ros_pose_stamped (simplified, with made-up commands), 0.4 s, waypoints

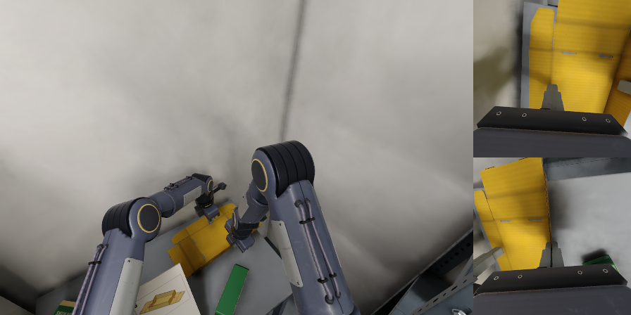R 485 -128 30, 22 10 -97, -89 -38 -24, 1. L 611 -53 29, 1 -8 -100, -92 -38 2, 0. Base. Camera 58 -22 794, 76 -20 -62, -25 -97 0
right_pose: {position: {x: 0.4845, y: -0.1277, z: 0.0300}, orientation: {x: -0.828, y: 0.548, z: -0.067, w: 0.103}}
right_gripper: {position: 0.0010}
left_pose: {position: {x: 0.6109, y: -0.0526, z: 0.0290}, orientation: {x: 0.831, y: -0.555, z: 0.025, w: 0.029}}
left_gripper: {position: 0.0000}
base: {forward: 0.0000, left: 0.0000, turn_left: 0.000}

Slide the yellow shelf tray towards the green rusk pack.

right_pose: {position: {x: 0.4485, y: -0.1559, z: 0.0292}, orientation: {x: -0.813, y: 0.569, z: -0.070, w: 0.102}}
right_gripper: {position: 0.0000}
left_pose: {position: {x: 0.6203, y: -0.0487, z: 0.0282}, orientation: {x: 0.816, y: -0.576, z: 0.040, w: -0.019}}
base: {forward: 0.0000, left: -0.0002, turn_left: 0.000}
